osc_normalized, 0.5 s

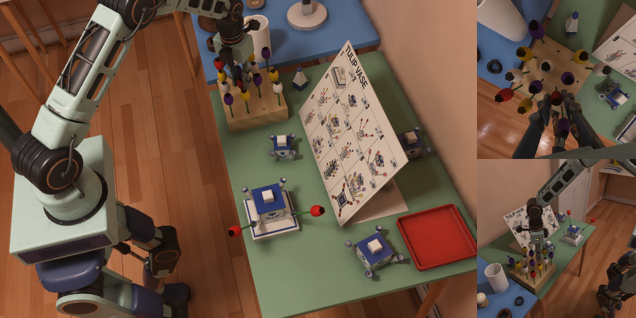R 475 387 95, 1 2 -100, 71 -70 -1, 27. Base. Camera 407 -663 1212, 0 57 -82, 97 -19 -13

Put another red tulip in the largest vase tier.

[-0.040, -0.013, 0.519, -0.022, -0.015, 0.000, 0.68, 0.000, 0.000, 0.000]
